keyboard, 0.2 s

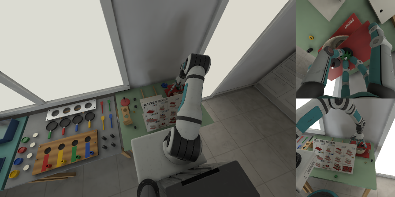R 315 850 713, 2 100 0, -15 1 99, 22, tips 0 -19 146, 90 -29 145, 11 16 146, -11 15 146, -100 -33 140. Base. Camera 1794, 0 83 56, 100 0 0

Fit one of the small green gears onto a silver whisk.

> f4 x15
